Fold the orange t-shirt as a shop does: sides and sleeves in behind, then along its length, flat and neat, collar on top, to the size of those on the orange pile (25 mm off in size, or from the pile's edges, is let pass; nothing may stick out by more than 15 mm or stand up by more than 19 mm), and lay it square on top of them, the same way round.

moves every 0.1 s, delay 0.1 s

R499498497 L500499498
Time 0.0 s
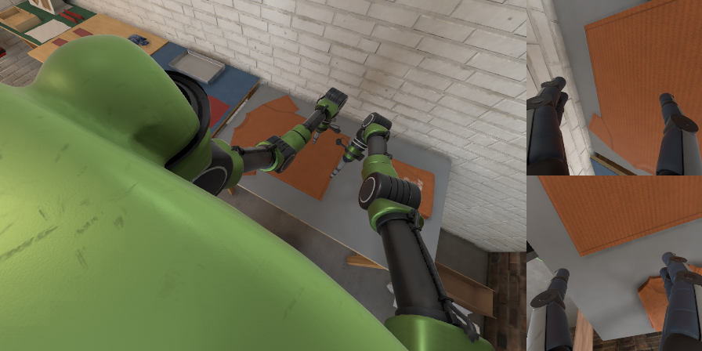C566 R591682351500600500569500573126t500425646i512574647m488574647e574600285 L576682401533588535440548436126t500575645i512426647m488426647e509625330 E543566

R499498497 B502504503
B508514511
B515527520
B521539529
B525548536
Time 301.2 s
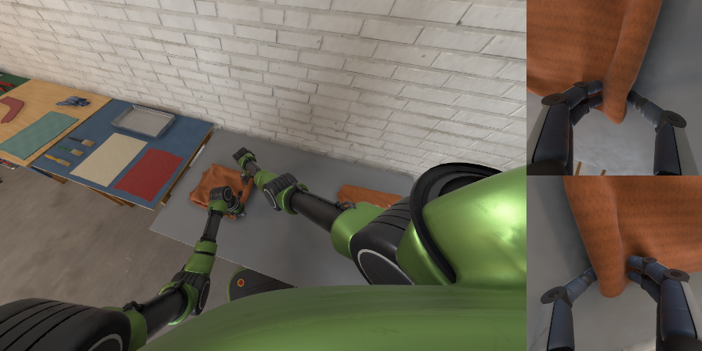C559 R479726380481597513408478533032t500476644i512525646m488525646e514630312 L460726330482597516592523468033t500526645i512475646m488476646e445656242 E485558

Rt500501500i500498500m500497500
Rt500498501i500500501m500499501 Lt500497500i500502500m500502500
Rt500496501i500502501m500502501 Lt500491498i500507499m500506499
R502499499t500494502i500504501m500504501 Lt500486496i500511498m500511498
Rt500494502i500504501m500504501 Lt500486495i500511497m500511497
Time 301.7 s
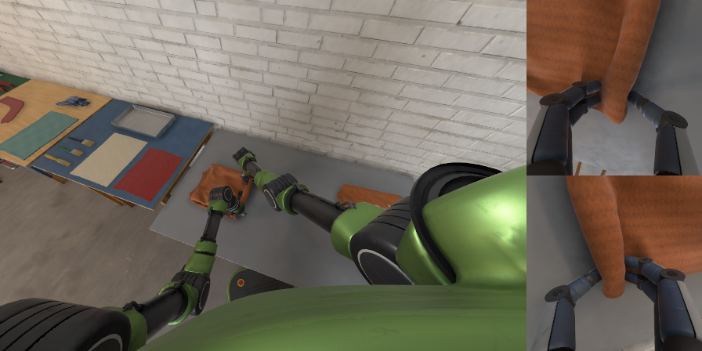C559 R479726379481597513408478533024t500480644i512521645m488521646e514630312 L460726330482597516592523468033t500525645i512475646m488475646e445656242 E485558

Rm500504501 Lt500493498i500507498m500507498
Rm500503501 Lt500499501i500502500m500503500
R501499498t500502500i500499500m500499500 Lt500502502m500500501
Rt500507498i500495499m500494499 L501500499t500505503i500497502m500497502
Rt500512496i500492498m500490497 Lt500507503i500495502m500495502
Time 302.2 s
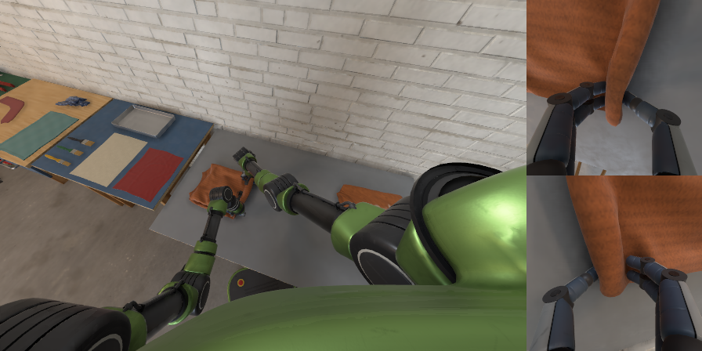C559 R479726379481597513408478533032t500475646i512524646m488524647e514630312 L460726330482597516592523468015t500516643i512484645m488484645e445656242 E485558

Rt500511496i500491498m500490497 Lt500508502i500494501m500494501
Rt500506499i500495499m500494499 Li500495501
Rt500500501i500498500m500498500
Rt500500501i500499500m500499500 Lt500497499i500502500m500502500
R502499498t500500501m500499501 Lt500490498i500507499m500507499
Rt500499501i500500501m500500501 Lt500485495i500511497m500511497
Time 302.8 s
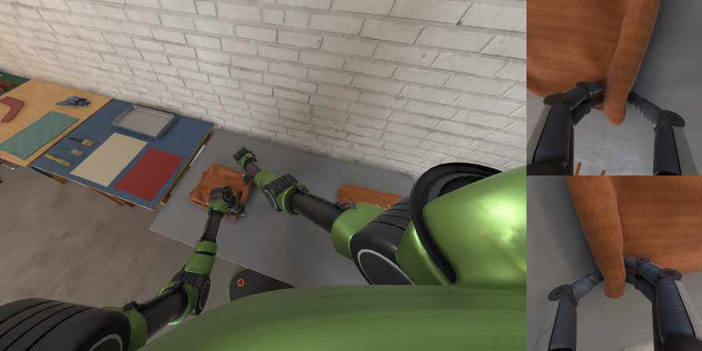C559 R479727379481597513408478533016t500484643i512518645m488516645e515631312 L460727330482597516592523468028t500523645i512478646m488478646e445656242 E485558

Lt500485494i500512496m500511496
Rt500502499i500497500m500497499 L501499498t500488496i500510497m500510497
R502500498t500505499i500495499m500495499 L502499498t500494499i500506499m500506499
R503500498t500510496i500492497m500492497 L503500498t500493498i500507498m500507499
R504499497t500513495i500489496m500489496 L504500498t500492497i500508498m500508498
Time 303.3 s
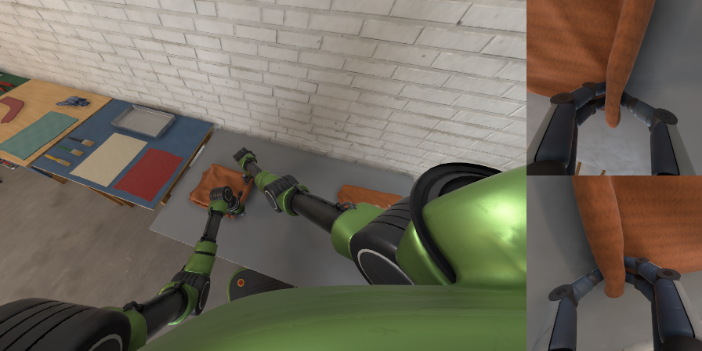C559 R479727379481597513408478533015t500485644i512517646m488516646e515631311 L461727330482597516592523468006t500510642i512487644m488488644e445656242 E485558

R505499497t500512495i500489496m500489496 L504500498t500490496i500509497m500509497
Rt500510496 L504500498
R503499499 L503500498i500509497
hold
Rm500491497
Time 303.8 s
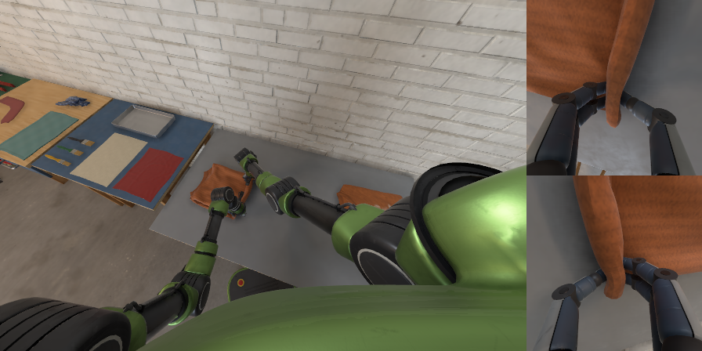C559 R480727379481597513408478533006t500490642i512513644m488512644e516633310 L462727329481597516592523468005t500510642i512488645m488488644e445656241 E485558

Lm500509497
Rt500510496 Lt500490496
R501499498
hold
Ri500491498 Li500510497
hold
Ri500491497
Ri500490497m500490497 Lt500489495i500510496
Rt500511496 Lm500510497
hold
Rt500512495i500490496
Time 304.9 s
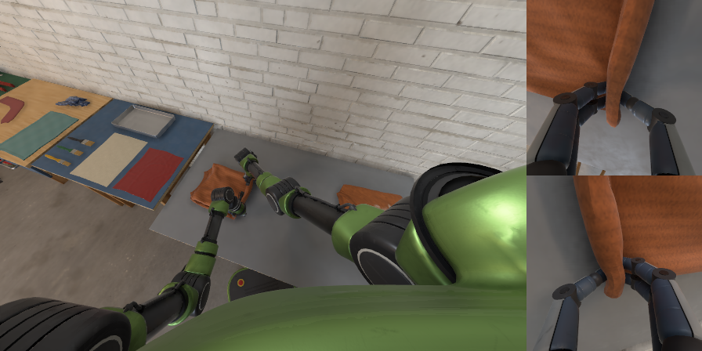C559 R481727379481597513408478533005t500490643i512512645m488511645e516633310 L462727329481597516592523468004t500510643i512488645m488489645e445656241 E485558

Rm500490496
Rm500489496 Lt500488495
hold
hold
Lm500510496
hold
hold
L501500499
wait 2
R501498499 L501498499
R501492499e498489504 L501492499e500492502
R501484499e498480504 L501483499e500484502
R501474499e499473503 L500474500e500476502
R501466499e500472500 L500467499i500511496e500472501
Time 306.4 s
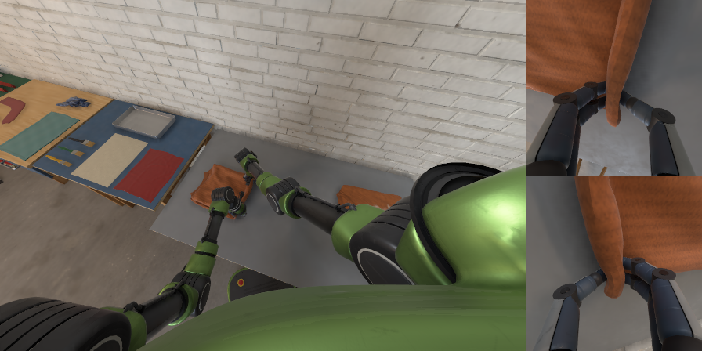C558 R479729378481597513408478533005t500490643i512512645m488511645e515636309 L461729329482597516592523467004t500510643i512488645m488489645e443659241 E485558

R501464498e501471500 L500465499e500471501
R501465498e500470501 L500466499e500470501
R500467499e499468502 L501468499e500470502
R500469499e498467503 L501470499e500470502
R500469499e498467503 L501470500e500470502
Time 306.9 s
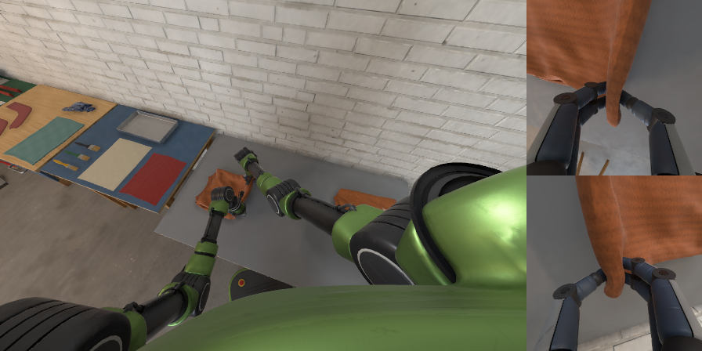C558 R478722384481597513408478532005t500490643i512512645m488511645e514632314 L459722334481597516592523468004t500510643i512489646m488489645e442654246 E485558

R500470499e498466504 L500471499e500470502
R500474499e497464507 L500475499e500470503
R501483499e496471507 L500483499e500478502
hold
R501496498
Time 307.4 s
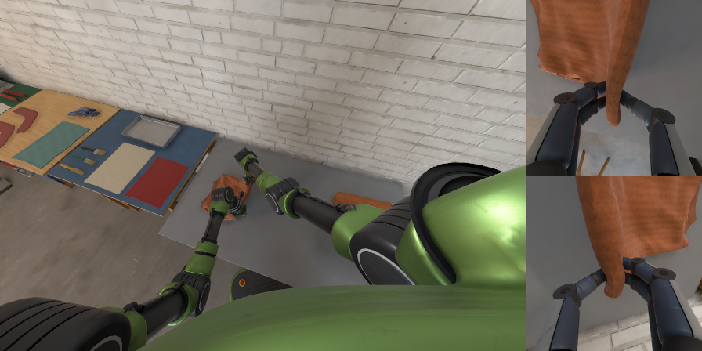C558 R484729381481597513409478534005t500490643i512512645m488511645e518636311 L464729332482597516591523466004t500510643i512489646m488489645e446659244 E485558

R501497499500500500500
hold
hold
R500496498500500502500 L500496498501500501500
R500492499501500503500 L500492498501500502500
R499486499502500506500 L499486499503500505500
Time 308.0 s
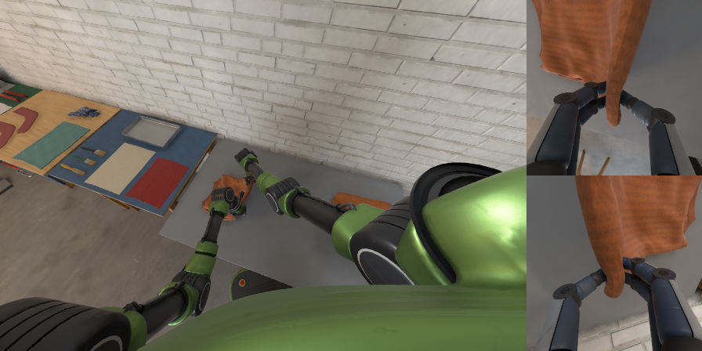C558 R484730381481597513409478534005t500490643i512512645m488511645e519636311 L464730332482597516591523466004t500510643i512489646m488489645e446659244 E485558

R499481499503500508500 L499481499504500507500
R498476499503500511500 L498477500505501510500
R499473499504500512500 L498473499505501511500
R498471500504500514500 L498471499505501512500
R498470500505500514500 L497470499506501512500
